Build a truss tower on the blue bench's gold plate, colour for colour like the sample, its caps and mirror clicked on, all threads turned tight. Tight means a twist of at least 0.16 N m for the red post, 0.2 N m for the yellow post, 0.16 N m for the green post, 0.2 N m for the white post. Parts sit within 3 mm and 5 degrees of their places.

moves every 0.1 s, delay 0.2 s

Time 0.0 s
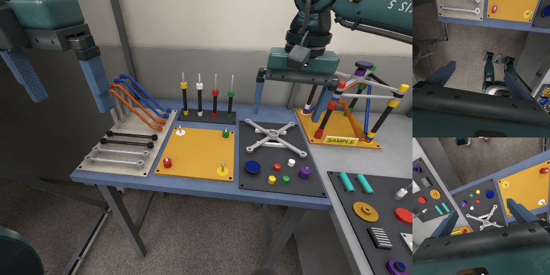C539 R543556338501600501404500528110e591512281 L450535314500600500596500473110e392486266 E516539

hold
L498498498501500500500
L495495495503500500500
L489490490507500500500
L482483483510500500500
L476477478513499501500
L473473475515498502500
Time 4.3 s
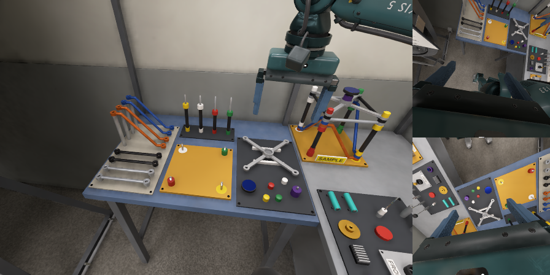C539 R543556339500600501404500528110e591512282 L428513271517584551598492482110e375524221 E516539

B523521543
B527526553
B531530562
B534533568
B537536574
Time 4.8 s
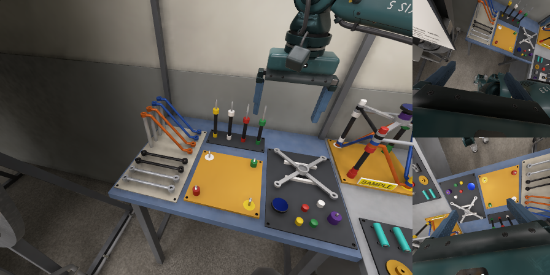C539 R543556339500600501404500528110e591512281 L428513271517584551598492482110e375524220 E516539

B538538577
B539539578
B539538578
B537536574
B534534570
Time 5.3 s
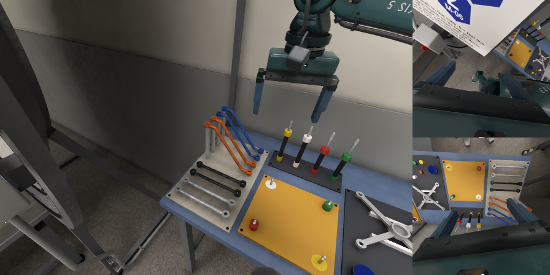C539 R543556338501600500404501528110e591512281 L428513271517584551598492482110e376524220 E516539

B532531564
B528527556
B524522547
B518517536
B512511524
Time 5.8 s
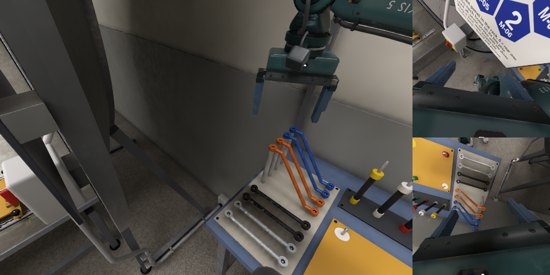C539 R543556338501600500404501528110e591512281 L428513271517584551598491482110e376524220 E516539

B506506513
hold
hold
hold
hold
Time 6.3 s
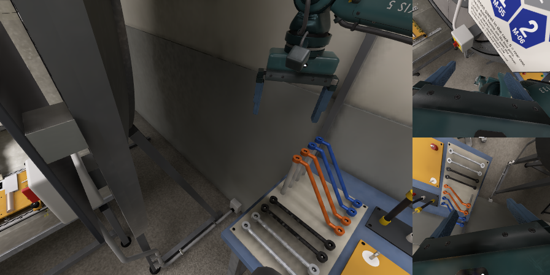C539 R543556339501600501404500528110e591512281 L428513271517584551598492482110e375524221 E516539

hold
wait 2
E497500
E481503
E453507
E418513
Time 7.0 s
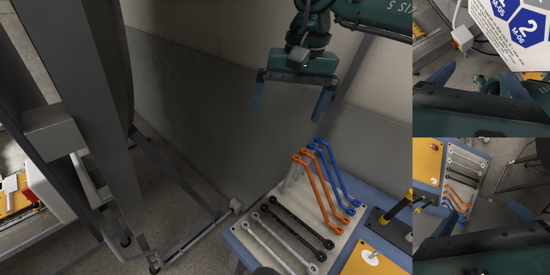C539 R542556339501600501404500527110e591512282 L428513270516584551598492483110e375524220 E515539

E388517
E368520
E361521
E368520
E390517
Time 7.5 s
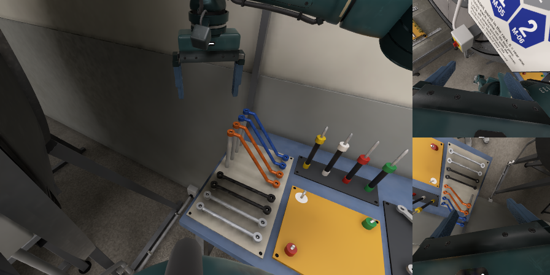C544 R483554346500600501403500477110e553510320 L416511231490584553594492532110e395522161 E486544

E423512
hold
hold
hold
hold
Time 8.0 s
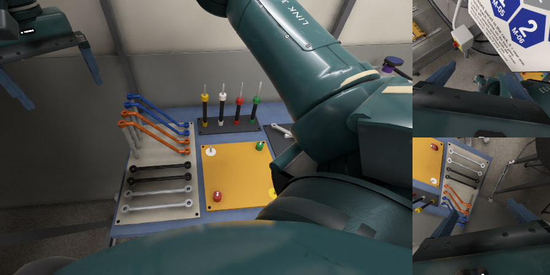C548 R431553326500600501424500435110e505509335 L425509193466584542569492572110e438520121 E459548

hold
hold
hold
R507502505500502500460
R517505511500503500460
R531508521500506500460
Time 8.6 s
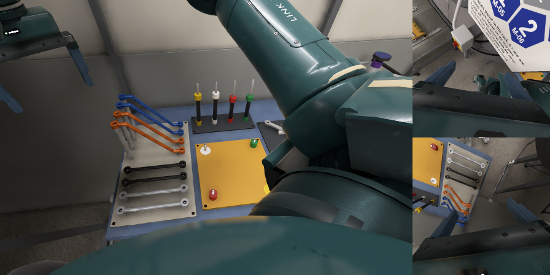C548 R431553326500600501424500435108e505509336 L425509192466584541568492573110e440520121 E458548

R542511529500509500460
R549514534499511500460
R551515534499511499466
R551514534500510499500e552508510
R550514534500510500500
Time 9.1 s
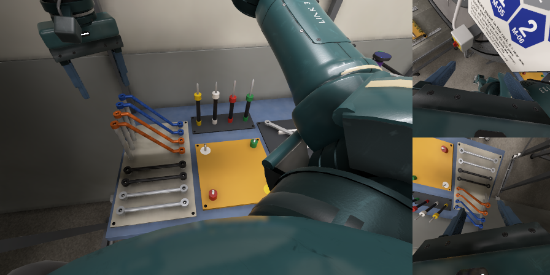C548 R453559341500600500415500448063e528514345 L425509192466584541568492573110e439520121 E458548

R551514535500511500500
R551514535500511499500
R552515536500511499500
R551515535500511500500
R552514535500511500500e541511491
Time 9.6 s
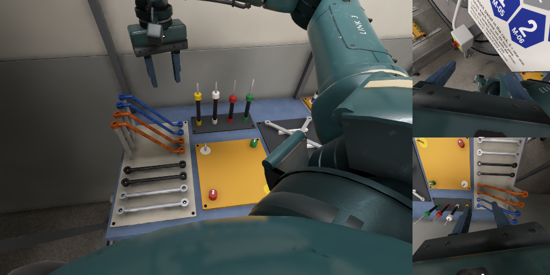C548 R481567360500600500406500466047e554521346 L425509192466584541568491573110e439520121 E458548

R551514535500511499500e535510490
R551514536500511499500e532511489
R551515535500511500500e528511489
R551515535501511500500e525511489
R550515535501511500500e520509490
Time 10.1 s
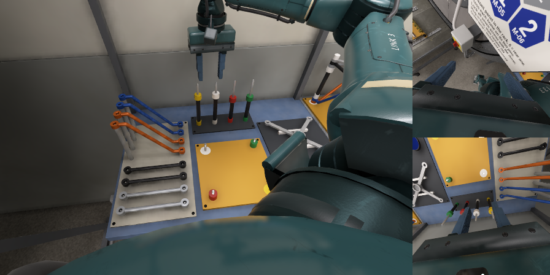C548 R509575379500600499401500486047e574527341 L425509192466584541568491573110e439520121 E458548

R551516535500511499500
R549516534500510500500
R544516531500509500500
R536514525501508500500
R524511517501505499500
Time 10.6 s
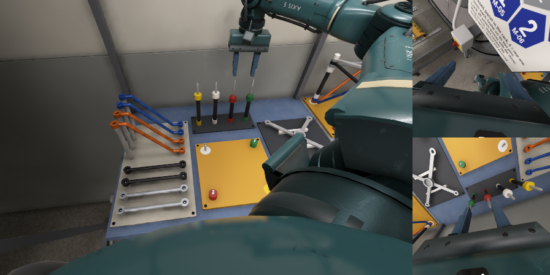C548 R536584397500600499400500505047e581531337 L425509192466584541568492573110e439520121 E458548

R513508509500503499500
R505504504
hold
R500500500
hold
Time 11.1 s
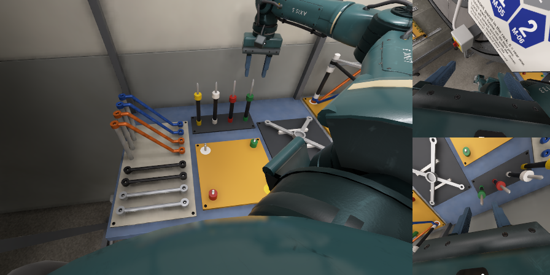C548 R543587402500600500401500510047e581532337 L425509192466584541568492573110e439520121 E458548

hold
R499508500
R499517500
R499528499
R499535499
R499538499501500501500
R499534500
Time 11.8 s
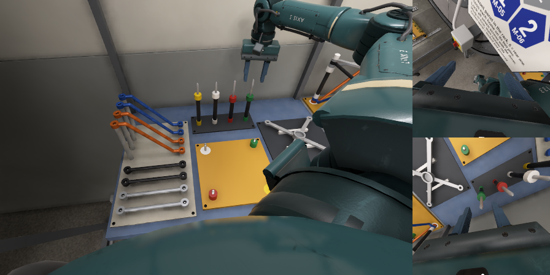C548 R543596402501600500401501510047e581534337 L425509192466584541568492573110e440520121 E458548

R499525499
R499515499
R500507500
R500503500
hold
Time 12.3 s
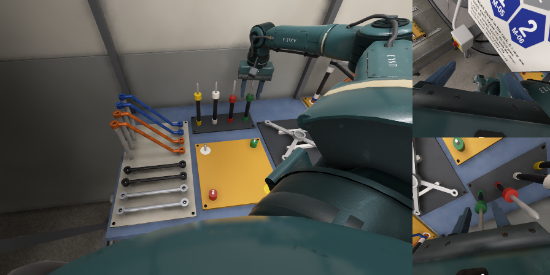C548 R542610401500600501401500510047e580537338 L425509192466584541568492573110e440520121 E458548

hold
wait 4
R501500500
hold
hold
hold
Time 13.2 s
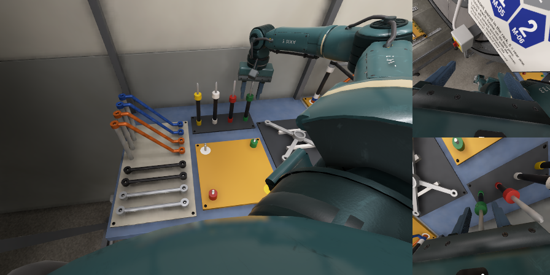C548 R543610401500600501401500510047e580537338 L425509192466584541568492573110e440520121 E458548

R500500499500500500460
R500499498500500500460
R500499499500500500460
R500500500500500500464
hold
R500499500
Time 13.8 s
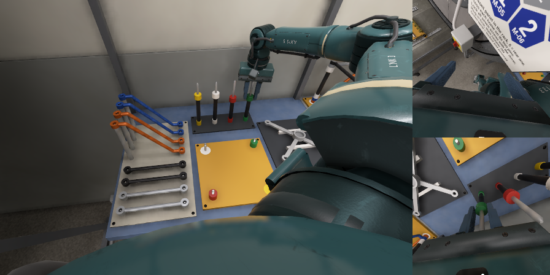C548 R543610401500600501401500510025e580537338 L425509192466584541568492573110e440520121 E458548

R500493500
R500486498500499500500
R501481486500495500500
R502479470499489500500
R504478453499482500500
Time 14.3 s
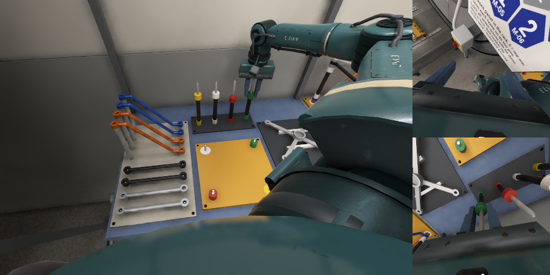C548 R543605398500600501400500507025e583536336 L425509192466584541568492573110e440520121 E458548

R505480443500478500500
R505484443500478499500
R504489450499480499500
R503497465498486500500e515507481 Le500500500
R502502480499492500500
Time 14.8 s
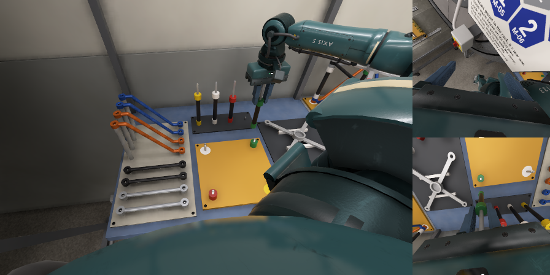C548 R544596372500600501404501471025e600537320 L425509192466584541568492573110e439520121 E458548

R500503491
R500502497499499500500
R500501499
hold
R500500500
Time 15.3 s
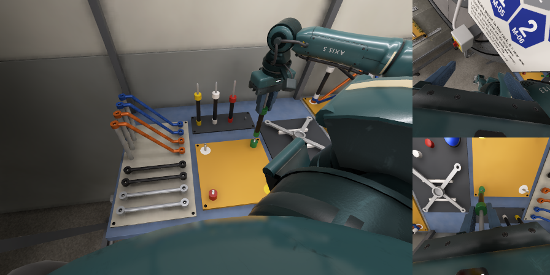C548 R545596366500600499407500464025e602539317 L425509192466584541568492573110e440520121 E458548

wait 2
R499502498
R498505495501500500500
hold
R499501498
R499500500500500499500
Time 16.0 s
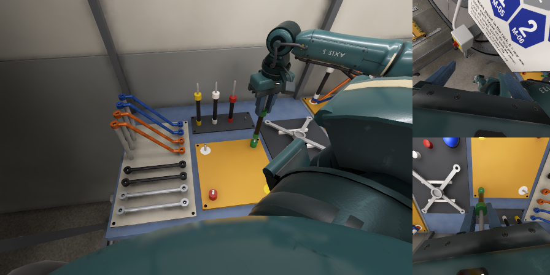C548 R544598365500600500407500464025e603539317 L425509192466584541568492573110e440520121 E458548

R500500500
hold
hold
hold
R500501500
R500503500
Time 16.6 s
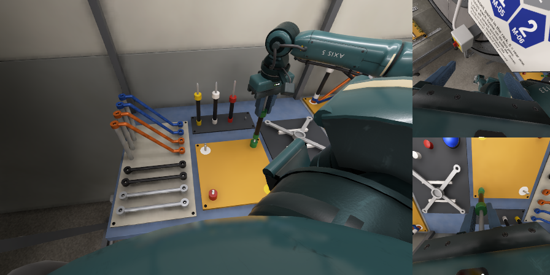C548 R544598364501600500407501464025e602539317 L425509192466584541568492573110e440520121 E458548

R500504500
R500505500
R500505500
R500505500
R500505500
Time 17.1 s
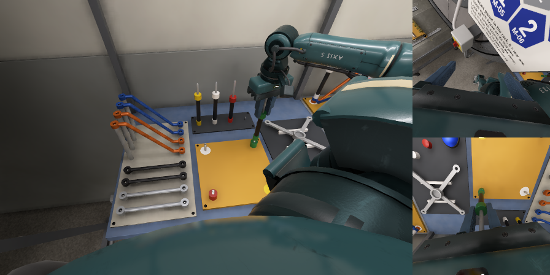C548 R544600364501600500407501464025e602539317 L425509192466584541568492573110e440520121 E458548

R500505500
R500504500
R500504500
R500500500
hold
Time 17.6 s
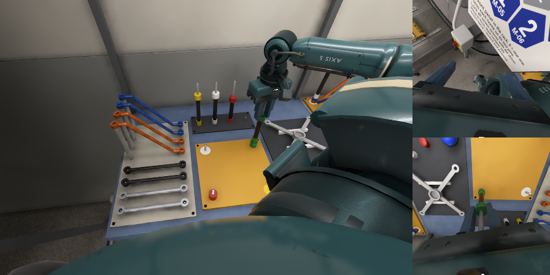C548 R544602365501600500407501464025e602539317 L425509192466584541568492573110e439520121 E458548

hold
hold
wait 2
R500500499500511500500
R500500499500525500500
R500500500500539500500
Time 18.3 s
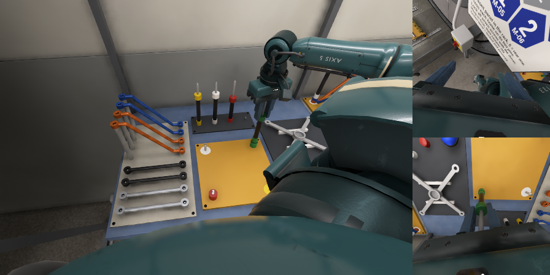C548 R545602364501600500405501470025e602539317 L425509192466584541568492573110e440520121 E458548

R500500500500549500500
R500500500500555500500
R500500500501555500500e500501499
R500500500501555500500
R500500500501555500500
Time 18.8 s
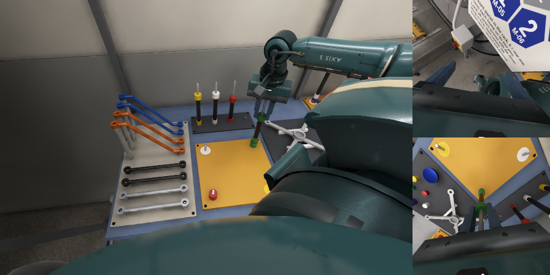C548 R544602364501600500416501555025e602538317 L425509192466584541568492573110e440520121 E458548

R501500499501556500500
R501500499501556500500e500503498
R501500499500555500500
R501500499501556500500
R501500499501556500500
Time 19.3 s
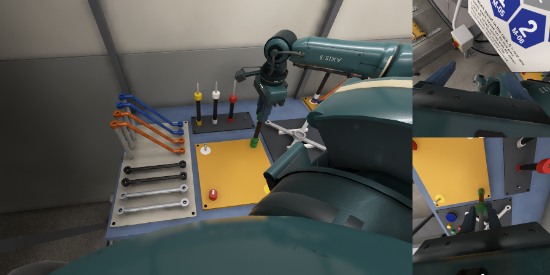C548 R544602365500600500504500600025e602538317 L425509192466584541568492573110e440520121 E458548

R501500499500556500500
R501500498500556500500e500502498
R501500498500556499500
R501500498500556499500
R501500498500556499500
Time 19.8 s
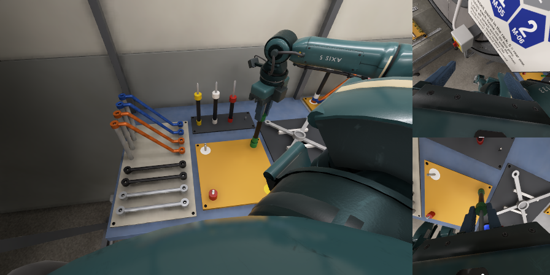C548 R544602365500600500588500548025e602539317 L425509192466584541568492573110e440520121 E458548

R500500498500555499500e500504498
R500500498500556499500
R500500498500556499500
R500500498500556499500
R500500498500555499500
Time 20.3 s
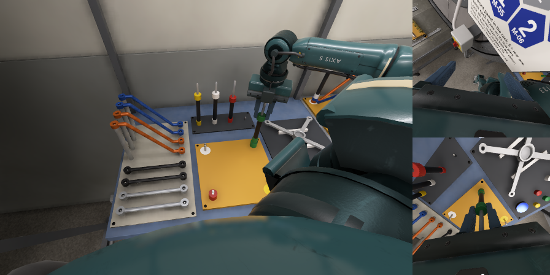C548 R544602365500600500585500448025e602539317 L425509192466584541568492573110e439520121 E458548

R500500498500556500500
R499500498500555500500
R499500498500551500500e500502499
R499500498500532500500
R499500499500511500500
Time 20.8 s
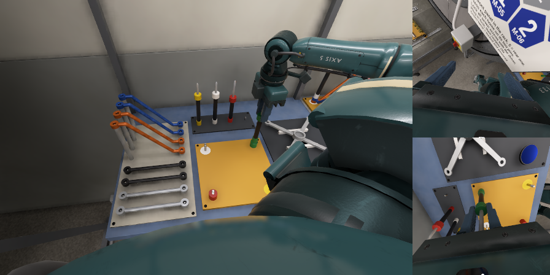C548 R545602365500600500501500400025e602539317 L425509192466584541568492573110e439520121 E458548

hold
R499500499500500500500
hold
hold
R499500499500499500512
hold
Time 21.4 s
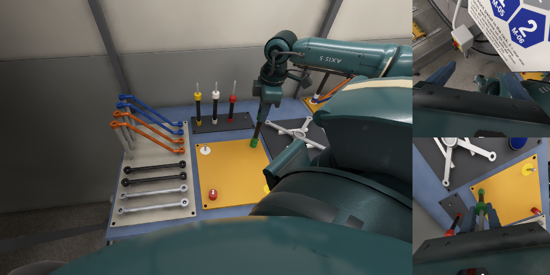C548 R545602365501600500491500400025e602539317 L425509192466584541568492573110e439520121 E458548

hold
hold
R500500500500496500500
R500500500500477500500
R500500500500457500500
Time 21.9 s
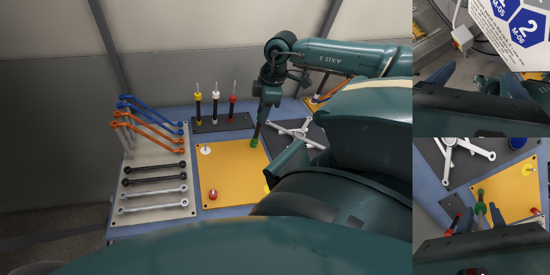C548 R544602364501600500493500400037e602539317 L425509192466584541568492573110e440520121 E458548

R500500500500448500500
R500500500500447500500
R500500500500446500500e499503499
R500500500500446500500
R500500500500446500500
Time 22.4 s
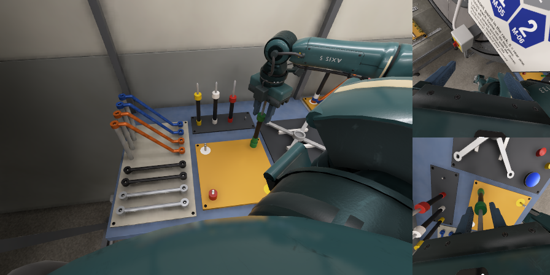C548 R544603364501600500575500434037e602539317 L425509192466584541568492573110e440520121 E458548

R500501500499446500500
R500500500500446500500
R500500500500446500500
R500499500500446500500e500501499
R500500500500446500500
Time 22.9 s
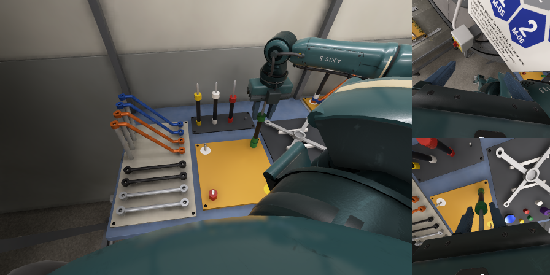C548 R544603364501600500596499527037e602538317 L425509192466584541568492573110e440520121 E458548

R500500500500446500500
R500500500499446500500
R500500500499447500500e499503499
R500500500500446500500
R500500500500445500500
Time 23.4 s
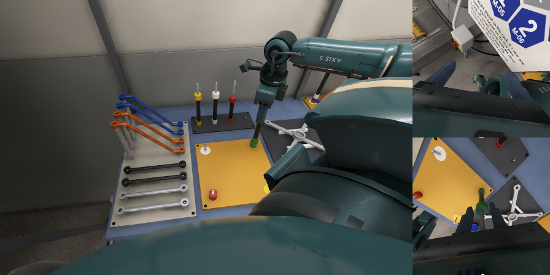C548 R544603364501600500529500596037e602539317 L425509192466584541568492573110e440520121 E458548

R501501500500445500500
R500500500500445500500
R500500500500446500500
R500500500499446500500e499502500
R500500500499446500500
